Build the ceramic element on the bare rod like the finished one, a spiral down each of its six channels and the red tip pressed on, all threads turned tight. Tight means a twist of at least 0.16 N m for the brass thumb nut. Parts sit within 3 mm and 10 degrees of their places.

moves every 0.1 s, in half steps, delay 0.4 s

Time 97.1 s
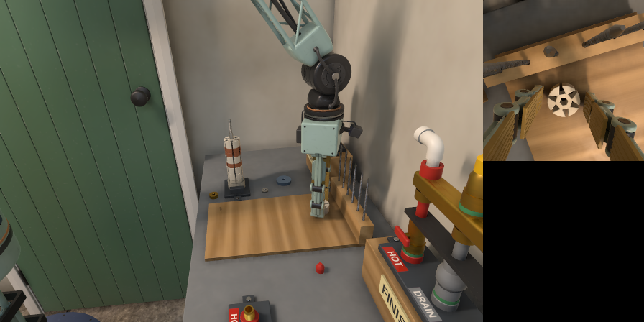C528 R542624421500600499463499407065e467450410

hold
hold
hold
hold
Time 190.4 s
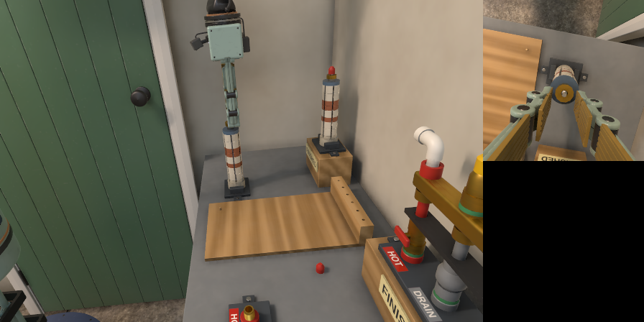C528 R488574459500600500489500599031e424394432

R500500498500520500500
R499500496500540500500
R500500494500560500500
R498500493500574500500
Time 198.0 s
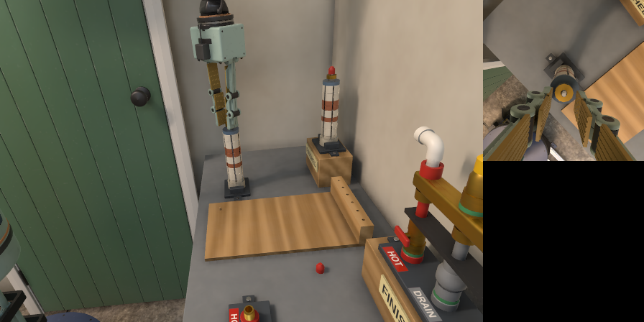C528 R483574456499600501579501439036e422392430

R508500502500420500500
R508500502500420498500
R506498501500420498500
R505498503500420500500
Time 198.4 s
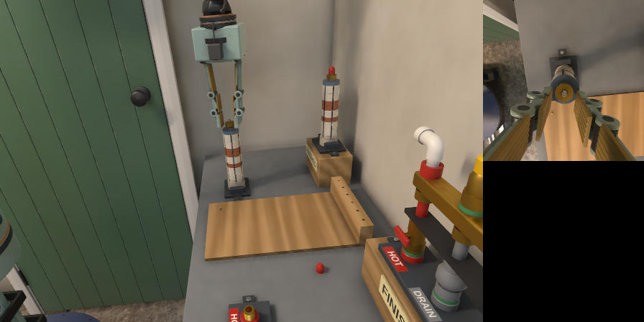C528 R485574456499600500600501504036e423393430

R507500506500422500500
R506500508500422500500
R504500507500420500500
R502502507500420500500
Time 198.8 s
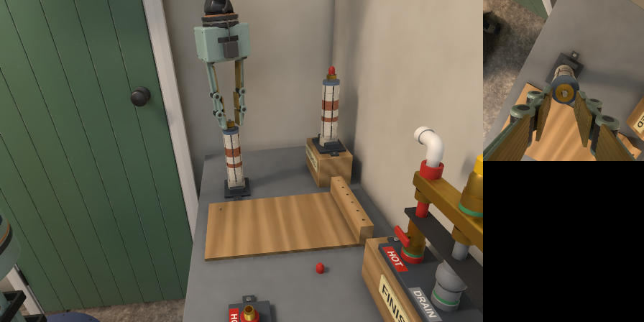C528 R487574456500600500579500561036e424393430

R500500506500422500500
R501500504500432500500
R501500504502448500478
R501500502502472500500
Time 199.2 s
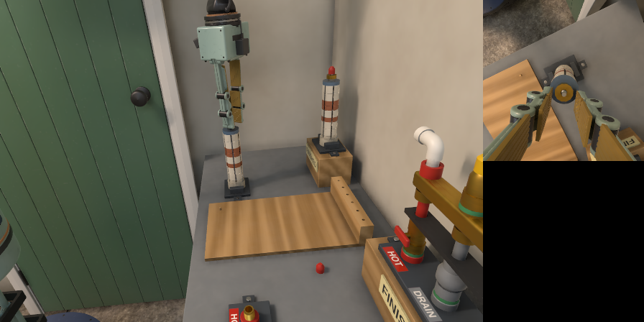C528 R488574458500600499536501593036e424394431

hold
R500500500
hold
hold
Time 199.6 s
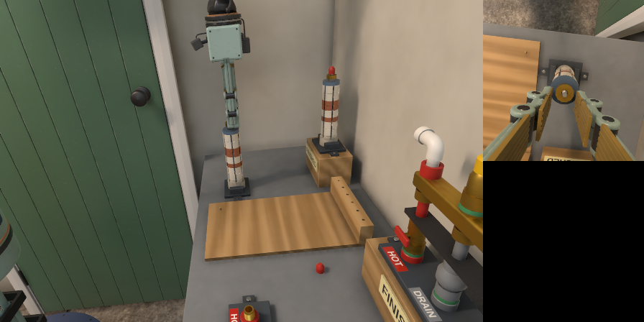C528 R488574459500600500490500599036e424394432

hold
hold
R500500500500502500500
R500500498500518500500
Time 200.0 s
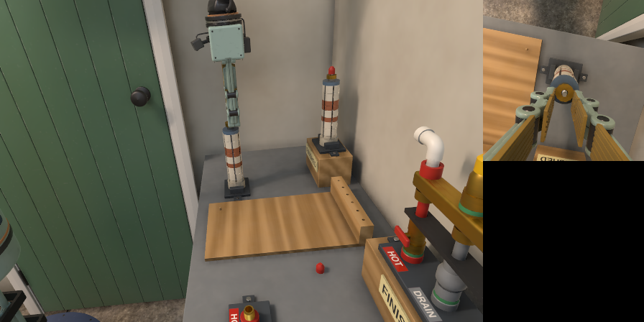C528 R488574459500600500490500599026e424394432

R499500496500538500500
R500500494500558500500
R498500493498572500500
R498500493498578500500
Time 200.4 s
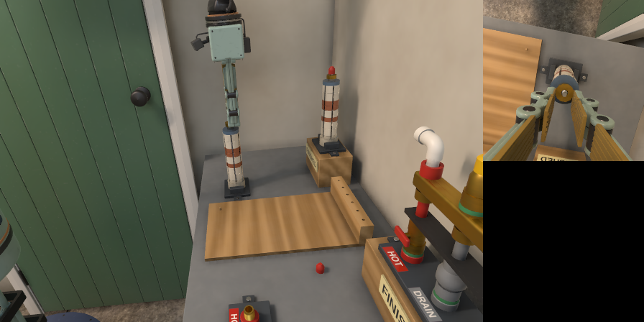C528 R488574459500600500495500600026e424394432

R496500493500580500500
R495500495500580500500
R495500495500580500500
R495500497500580502500
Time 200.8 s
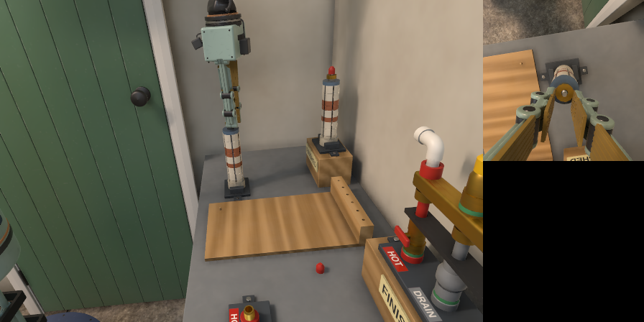C528 R488574457500600500539500592026e424394431

R495500497500580502500
R492500498500580500500
R494500500500580502500
R494500500500580502500
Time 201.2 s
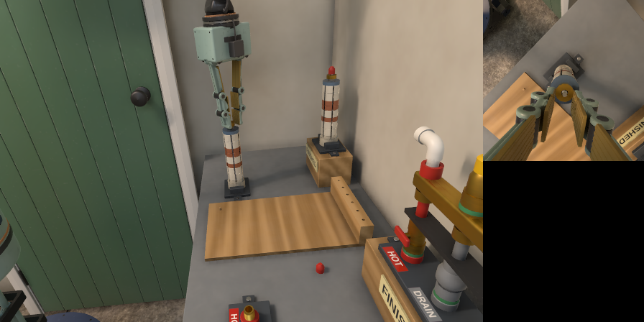C528 R486574456500600500585500552026e424393430

R493500502500580500500
R493500502500580502500
R495500505500578502500
R495500505502578500500
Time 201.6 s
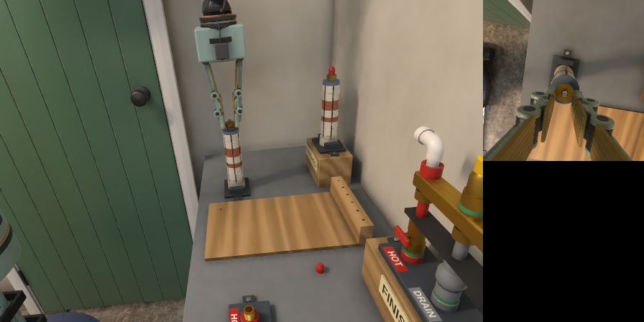C528 R485574456500600500600500493026e423392430

R497500505502578500500
R497500505502578500500
R499500506500578500500
R499500506502576500500
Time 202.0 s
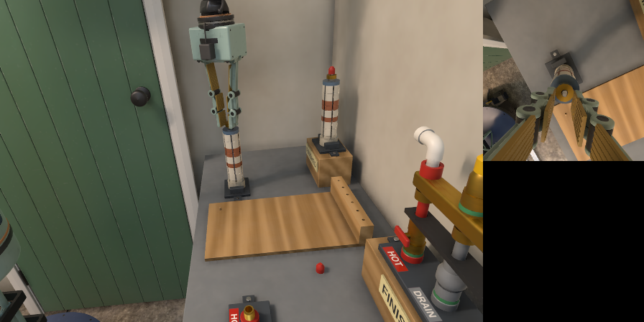C528 R483574456500600499577500437026e422392431

R500500506502576500500
R502500507500578500500
R502500507502578500500
R504500507502578500500
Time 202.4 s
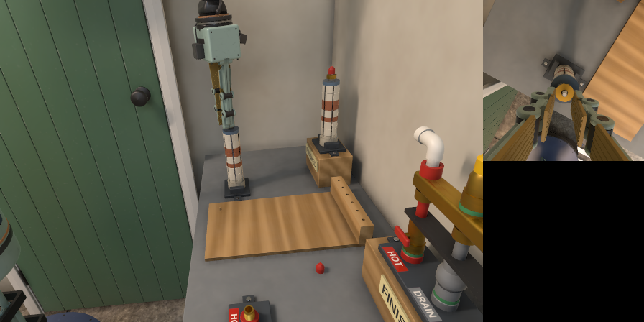C528 R482574458500600500528500404026e422392432

R505500505500578500500
R505500505500576498500
R505500503500576498500
R507500504500578498500
